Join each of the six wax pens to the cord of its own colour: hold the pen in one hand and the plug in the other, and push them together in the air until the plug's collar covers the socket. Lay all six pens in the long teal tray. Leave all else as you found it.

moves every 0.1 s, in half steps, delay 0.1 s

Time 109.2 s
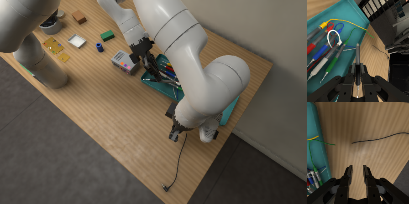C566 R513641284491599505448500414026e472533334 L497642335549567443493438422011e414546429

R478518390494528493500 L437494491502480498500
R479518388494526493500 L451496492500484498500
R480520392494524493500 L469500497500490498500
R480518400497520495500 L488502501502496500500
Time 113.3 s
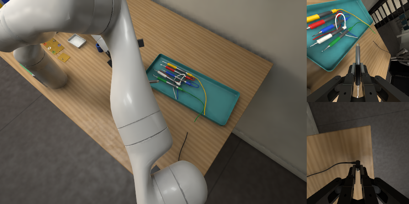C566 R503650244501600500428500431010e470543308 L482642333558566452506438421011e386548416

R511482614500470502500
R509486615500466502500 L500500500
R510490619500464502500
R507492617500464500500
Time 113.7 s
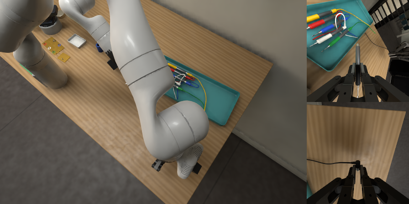C566 R505646268500600500446500416010e468531325 L482642333558566452506439421011e386549416

R507492617500462500500
R509490615500460502500
R510490619500460502500
R509492617500464502500
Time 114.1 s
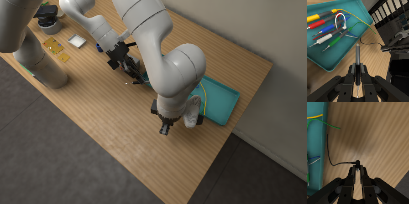C566 R507644295500600500474500403010e464522342 L482642333558566452506438421011e386548416

R509492615500466500500
R509490615500468500500
R501492608500474502500
R493492596500480502500e471480545
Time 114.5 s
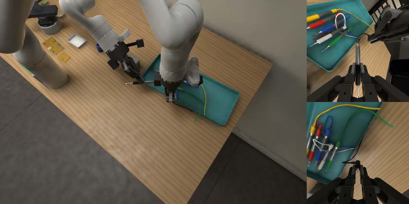C566 R508642320500600500499500400010e458517356 L482642333558566452506438421011e386548416

R477496564500488500500e469478527
R470496533
R478500513
hold
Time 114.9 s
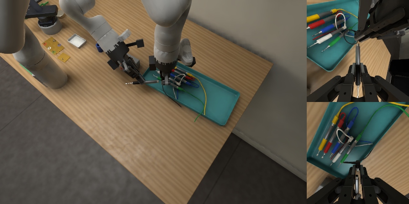C566 R504641333500600500507500400010e452512364 L482642333558566452506438421011e386548416

hold
R500500498
hold
hold
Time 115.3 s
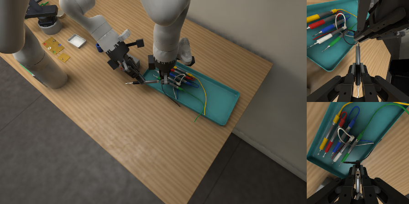C566 R503642333499600500507500400010e451512364 L482642333558566452506438421011e386548416

R496500499
R490500500
R490500500
R490500500
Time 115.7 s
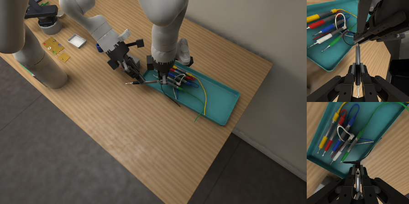C566 R502642333499600500506500400010e451511364 L482642333558566452506438421011e386548416

R490500500
R490500500
R494500499
hold
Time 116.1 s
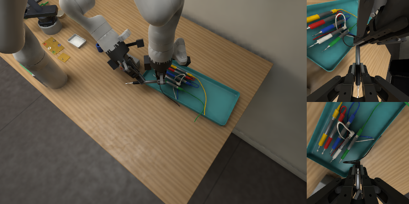C566 R500642333499600500507500400010e449510364 L482642333558566452506439421011e386548416

hold
hold
R498500500
R496500499
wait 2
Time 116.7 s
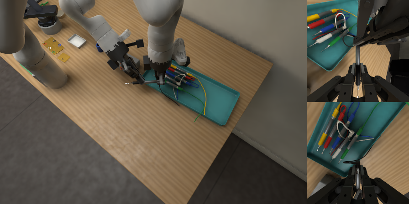C566 R499642332500600500507500400010e449510364 L482642333558566452505438421011e385548416

R498500500
hold
R498500500500500500510
R498500500500500500506
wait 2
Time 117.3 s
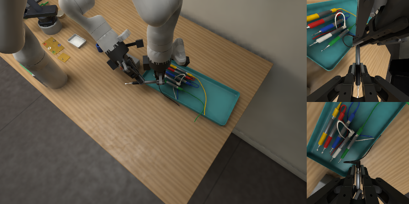C566 R499642333500600500506500400017e449510364 L482642333558566452506438421011e386548416

R502498500500500502500
R504498501499500515500e524518497
R504498499498500527500
R504500501497500533500 L500500500
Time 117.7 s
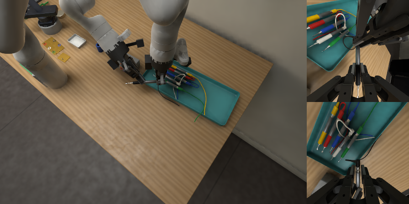C566 R500641333492600499507500400016e451511363 L482642333558566452506439421011e386548416

R504500499498500535500
R504500501498500535500
R504500499498500535500
R504500501500500537500
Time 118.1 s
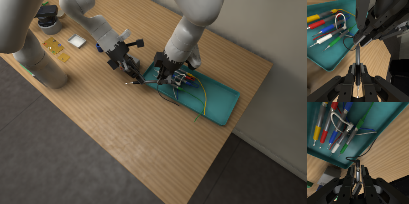C566 R500640333467594497507499400016e463524365 L482642333558566452506439421011e386548416

R504502499500500535500
R504502501499500533500
R504502501499500533500
R504502499499500525500
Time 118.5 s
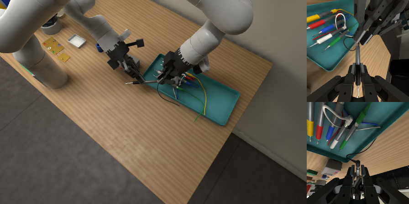C566 R502640333445583496507500400016e476541362 L482642333558566452506439421011e386548416

hold
hold
R498502500
hold
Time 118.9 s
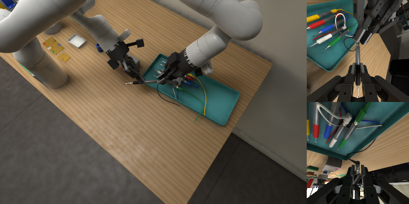C566 R502640333438579496507500400016e481550359 L482642333558566452506438421011e386548416

R500500500500500500484
hold
hold
hold
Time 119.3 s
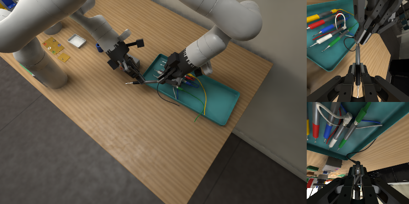C566 R502640333438579496507500400010e481550359 L482642333558566452506438421011e386548416

hold
R496500501
R488500501
R485500499500500502500 L507498503
R487500499 L516496509500498498500
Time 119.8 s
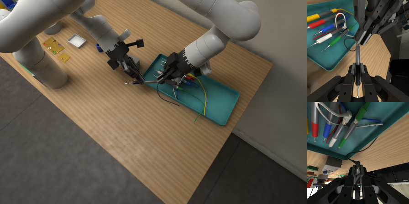C566 R501640333438579496507500400010e481549359 L482642333558566452506439421011e386548416

R489500498499502504500 L523494511499496496500
R487500497 L532492515
R485502497499502506500 L535492519
L539492520
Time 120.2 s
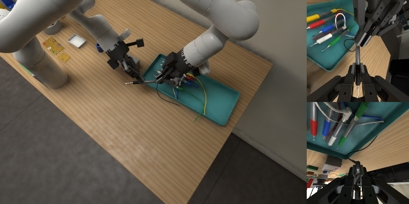C566 R500640333438579496507500400010e480548360 L482641333557566452506438421011e386548417

L539494518501494494500
hold
R487504497 L525500511499496496500
R491504498501500504500 L513502505500498498500
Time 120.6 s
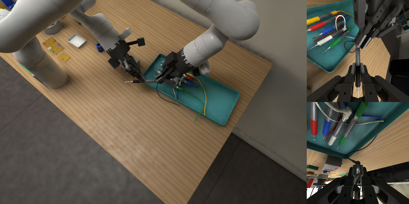C566 R500640333438578496506500400010e480548360 L483641334558566452505438421011e386548417

R496504499500500502500 L504504501
R500502500500500500500 L498504498500500500500
L497504497
hold
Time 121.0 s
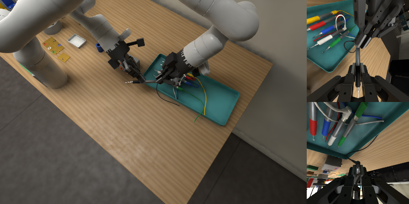C566 R500640333438578496506500400010e480549360 L483641334558566452505438422011e386548417

hold
hold
R502500502500500500520
hold
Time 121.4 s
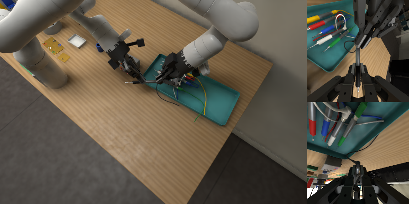C566 R500640332438578496506500400010e480549360 L483641333558566452506438422011e386548416

R500500500
L502498502
hold
R508480490502500498500
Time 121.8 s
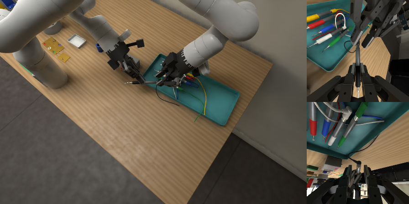C566 R500640333438578496506500400030e480549360 L482642333558566452505438422011e386548416

R517456476501500494500
R516448453500500482500e475446489
R507460439503500467500e455420508
R502466428503500456500e444412516 L504502501504502499500
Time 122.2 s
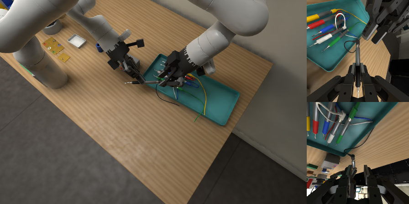C566 R502633327443582496507500400030e478543357 L482642333558566452505438422011e386548416

R504466425502500454500e443420519 L518504508515512501500
R503470430503500456500e446430508 L532508513523522501500
R501476440501500467500 L538508516531530499500
R501482457500500480500 L534510513536536496500
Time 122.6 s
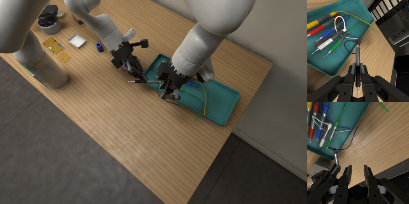C566 R503626311473596499507501400030e466526359 L486643335554571454498446416011e393548418

R502492479500500490500 L532512513538538494500
L534514517537536492500
L532516515535536490500
L529520512534536486500
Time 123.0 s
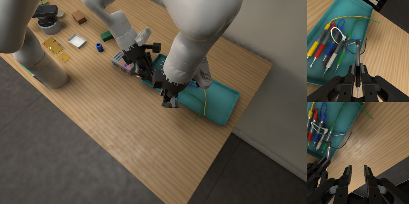C566 R503624305483599499506500400030e462521357 L494646338546580462471473408011e406553421

L527534510530532485500
L520544508524526487500
L511544506512514491500
L502536500
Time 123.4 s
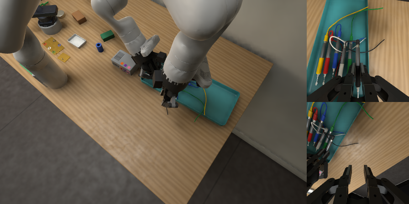C566 R503624305483598499506500400030e462521357 L499653340545584470448498415011e413563421

L500520498500500500500
hold
hold
hold
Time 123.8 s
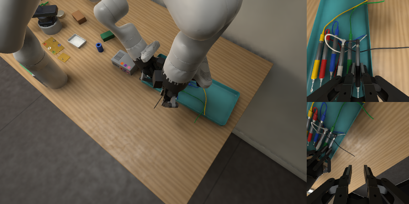C566 R503624305483598499506500400030e462521357 L500657340546583470446500416011e413566420

hold
hold
L498502500500500500510
L498502500500500500506
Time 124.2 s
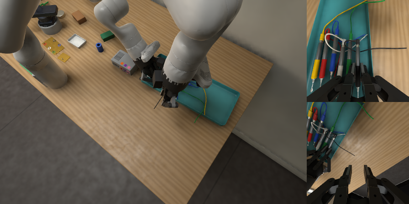C566 R503624305483598499506500400030e462521357 L500657340546584470446500416011e413566420

hold
hold
L500490500
L495460505
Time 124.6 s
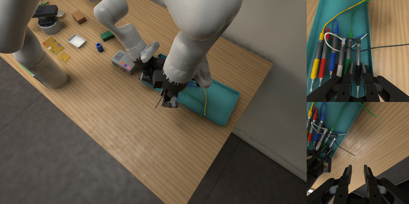C566 R503624305483598499506500400030e462521357 L500658340546583470446500416017e413566420

L488426513
L479404527
L470410548
L465428565
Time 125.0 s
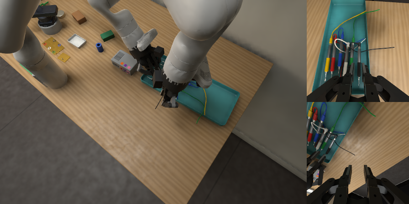C566 R503624305483598499506500400030e462521357 L497643344547583469446499416017e409552423

L465434565e457410536
L472448551
L482468537
L490486521
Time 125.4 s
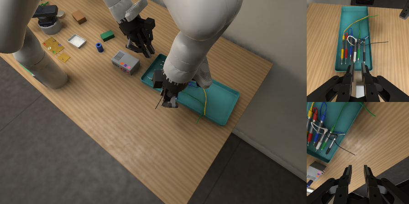C566 R503624305483598499506500400030e462521357 L490629357547583469446499416017e400532431

hold
hold
hold
hold
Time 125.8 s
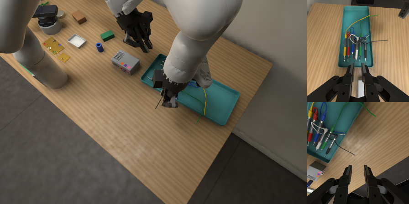C566 R503624305483598499506500400030e462521357 L488627359546583470446500416017e399529433

hold
hold
hold
L500500500
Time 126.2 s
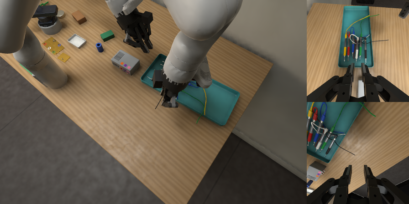C566 R503624305483598499506500400030e462521357 L489627359546584470446500416017e399529433

hold
hold
hold
hold
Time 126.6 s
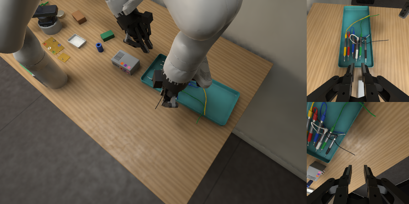C566 R503624305483598499506500400030e462521357 L489627359546584470446500416017e399529433

done
